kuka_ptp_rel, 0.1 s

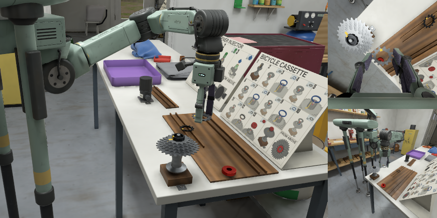R joints 4 110 78 104 -112 -96 -43, 462 -401 973, 0 0 -100, 92 38 0, 54. Torso joints 618. Base. Camera -237 -908 1322, 68 63 -37, 70 -72 5

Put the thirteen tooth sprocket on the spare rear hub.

PTP_REL {A1 0.67, A2 -0.09, A3 -0.40, A4 1.28, A5 -0.21, A6 0.17, A7 -6.21}
GRIP(46.4)
SET_torso({t1 1.8})
